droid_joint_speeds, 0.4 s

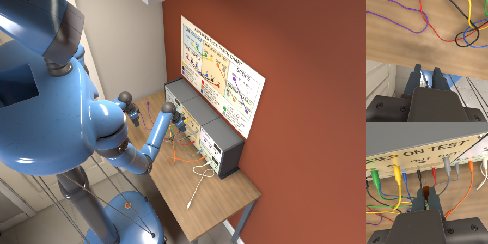R joints -36 15 97 -13 -94 32, 519 42 191, 38 0 -93, 1 -100 1, 11. L joints 13 -23 132 2 -102 -12, 312 263 151, 13 0 -99, 1 -100 0, 26. Torso joints 827. Base. Camera 21 -781 1318, 35 57 -74, 85 -52 0

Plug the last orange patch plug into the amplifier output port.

[0.05, 0.07, -0.14, 0.01, 0.08, -0.03, 1.00, 0.00, 0.00, 0.00, 0.00, 0.00, 0.00, 0.73, 0.000, 0.000, 0.000, 0.000]
